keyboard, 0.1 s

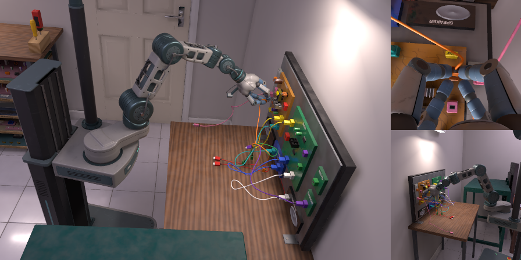R 395 806 1282, 79 61 2, 38 -52 77, 20, tips 0 -19 156, 17 0 155, 0 20 157, -19 0 158. Base. Camera 1068, 6 62 78, 100 -9 0

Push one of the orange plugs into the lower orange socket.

> d4 r1 x15
